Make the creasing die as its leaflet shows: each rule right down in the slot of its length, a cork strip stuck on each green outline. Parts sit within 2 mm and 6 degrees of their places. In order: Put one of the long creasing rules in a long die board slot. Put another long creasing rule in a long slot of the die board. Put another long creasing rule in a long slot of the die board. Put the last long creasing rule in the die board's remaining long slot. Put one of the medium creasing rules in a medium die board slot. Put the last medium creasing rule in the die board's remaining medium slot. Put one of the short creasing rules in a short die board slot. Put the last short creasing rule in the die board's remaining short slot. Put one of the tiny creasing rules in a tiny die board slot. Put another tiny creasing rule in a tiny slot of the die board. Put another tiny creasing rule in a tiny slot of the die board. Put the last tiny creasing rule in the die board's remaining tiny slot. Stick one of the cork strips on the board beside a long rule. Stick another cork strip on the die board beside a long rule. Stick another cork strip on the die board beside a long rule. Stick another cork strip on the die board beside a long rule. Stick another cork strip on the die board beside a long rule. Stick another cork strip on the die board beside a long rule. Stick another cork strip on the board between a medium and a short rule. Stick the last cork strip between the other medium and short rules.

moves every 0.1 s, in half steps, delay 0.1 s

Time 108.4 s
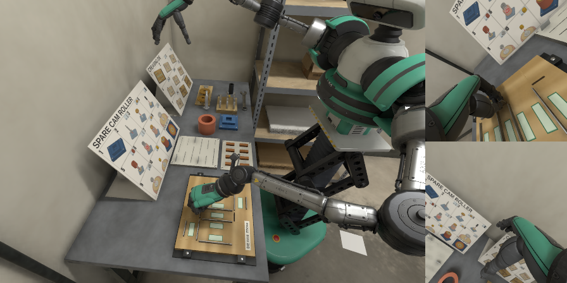C543 R463556447503600499400503501096t515488623i521606624m504606625r487607622l472604602e556538484 L492651332489599488599510494000t516460624i524448626m507448625r490457556l478458551e589583289

L502504501502500501500
L502504501504500500500
L501504498507500498500
L499502497506500500500
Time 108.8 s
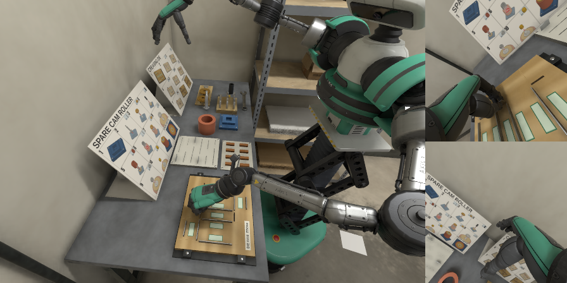C543 R463556447503600499400503501096t515488623i521606624m504606625r487607622l472604602e556538484 L492652332489599489599510494000t516460624i524448626m507448625r490457556l478458551e590583289

hold
hold
hold
L501502498504500500500
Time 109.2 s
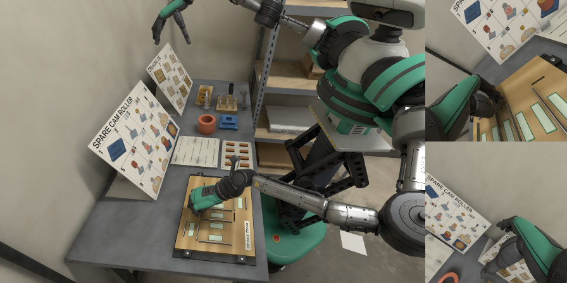C543 R463556447503600499400503501096t515488623i521606624m504606625r487607622l472604602e556538484 L492653332489599492599511494000t516460624i524448626m507448625r490457556l478458551e590583289

L501504496509500499500
hold
L501502498503500499500
hold
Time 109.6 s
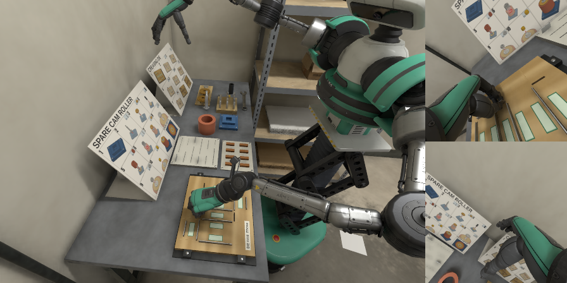C543 R463556447503600499400503501096t515488623i521606624m504606625r487607622l472604602e556538484 L492653331489599496599510495000t516460624i524448626m507448625r490457556l478458551e591583289

Lt504482493m498509495
hold
hold
L500500500t502491497i499504498m500505498
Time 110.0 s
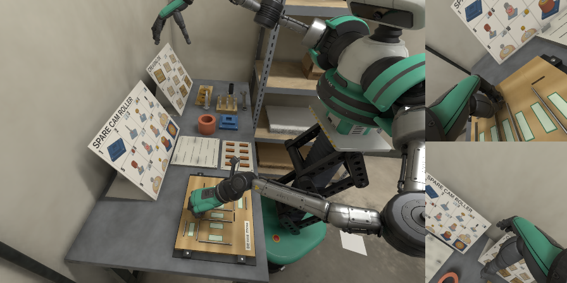C543 R463556447503600499400503501096t515488623i521606624m504606625r487607622l472604602e556538484 L492653331490599496599510495000t516460624i524448626m506448625r490457556l478458551e591583289

Lt500499500i500501500m501500500
Lt500501500i500499500m501499500
Lt500501500i500499500m500498500
L500498500t500502500i500497500m500498500
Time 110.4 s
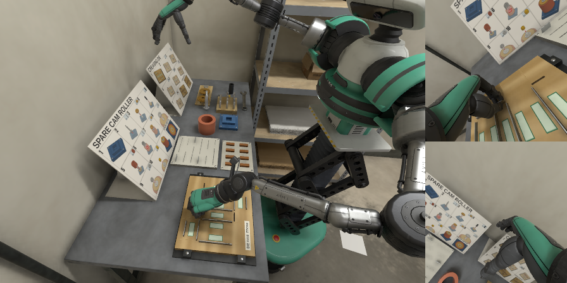C543 R463556447503600499400503501096t515488623i521606624m504606625r487607622l472604602e556538484 L492654331490599496599510495000t516462625i525447626m507447626r490457556l478458551e591583289

L500496500t500502500i500497500m500497500
L499488502t500505500i499493500m500494500r500502504l500501503
L500478504501500498500t500503500
L501464515r500502507l501502506
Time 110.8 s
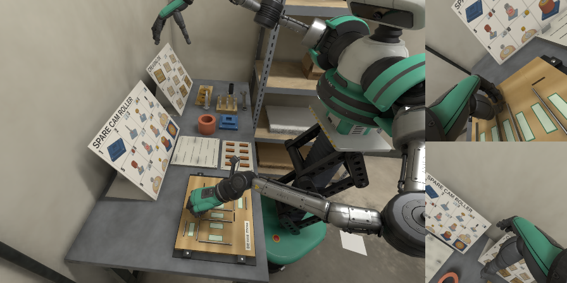C543 R463556447503600499400503501096t515488623i521606624m504606625r487607622l472604602e556538484 L492653331490599496599510495007t515465625i524443626m507443626r490457557l478458551e591582289

L500456532r500500504l501501503e489486500
L500464560r500500503l500500503
L499480585r500500502l500500502
L501492603502502501500i500500499r500500502
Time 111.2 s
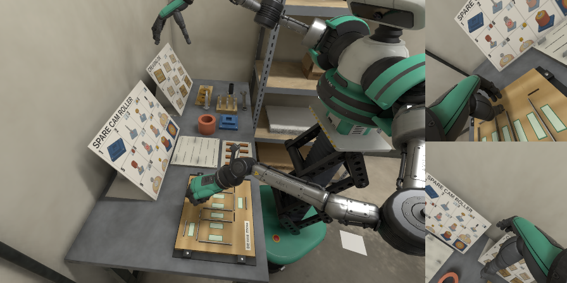C543 R463556447503600500400503501096t515488623i521606624m504606625r487607622l472604602e556538484 L492645340491599496599509495012t515466625i524439626m506439626r490459563l478460557e589581289

L500496611r500500502
L500500611l501500501e453530550
L499500613r500501501e450528558
L495498612500502500500e449526564
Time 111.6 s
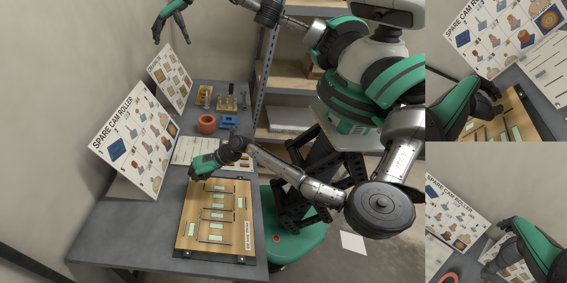C543 R463556447503600500400503501096t515488623i521606624m504606625r487607622l472604602e556538484 L492645362490599497599509494012t515467625i524439625m506439626r490459565l479460559e580587298

L493500611502502501500l500501501e452526569
L486502602
L482504592
L481516572
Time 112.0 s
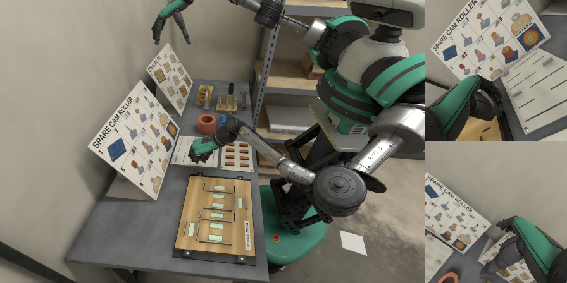C543 R463556447503600500400503501096t515488623i521606624m504606625r487607622l472604602e556538484 L490645383490600498599510493012t515467625i524439625m506439626r490460566l479461560e570592311

L487530551500502500500
L494536526
L498532510
L499524502
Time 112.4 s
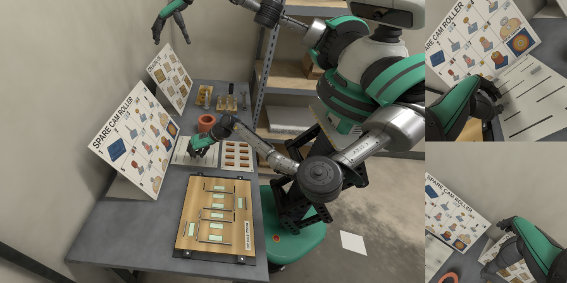C543 R463556447503600499400503501096t515488623i521606624m504606625r487607622l472604602e556538484 L487651392491600498599509493012t515467625i524439625m506439626r490460566l479461560e566596321

L500518500
hold
L500504500
L500500500
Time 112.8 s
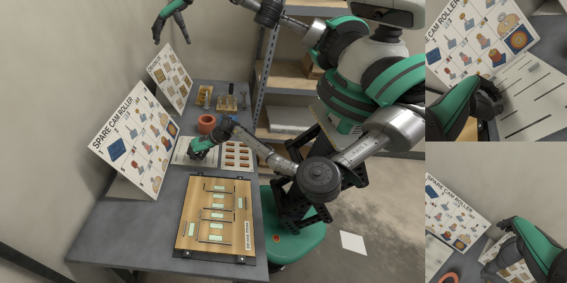C543 R463556447503600499400503501096t515488623i521606624m504606625r487607622l472604602e556538484 L487654392491600498599509493012t515467625i524439625m506439626r490460566l479461560e567597323

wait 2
L500502500t500496499i500502500m500504499
L500506500502500501500t500494499i500504500m500506499
Lt500495500i500504500m500506500
Lt500497500i500504500m500505500
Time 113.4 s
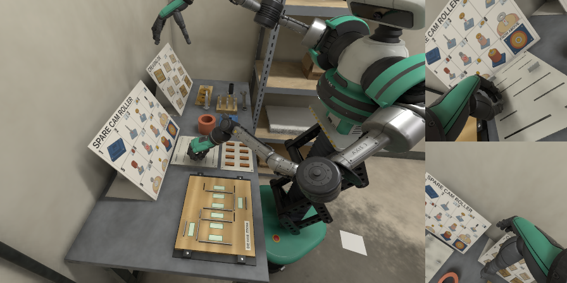C543 R463556447503600499400503501096t515488623i521606624m504606625r487607622l472604602e556538484 L487654392490600498599509493009t515465624i524440625m506442625r490460566l479461560e567598323

Lt499497500i500504500m500505500
Lt499501500i500505500m500501500
Li500505500
Lt501493498i499501499m499504498l500500499
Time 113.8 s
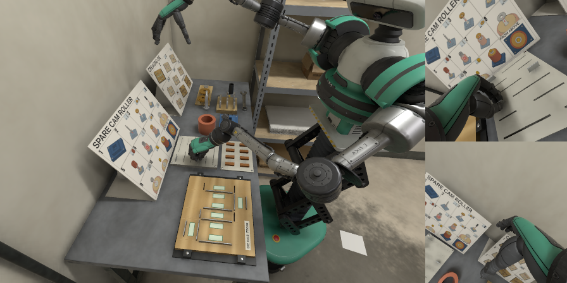C543 R463556447503600499400503501096t515488623i521606624m504606625r487607622l472604602e556538484 L487655392490600499599510493000t515462625i524446625m507447626r490460566l479461560e567598323

Lt502485495i499503498m499507497r500500497l501500497
Lt502481493i498505497m499509496
Lr500500497l501499497
Lt502484494i498507497m499509495r500500497l501500497
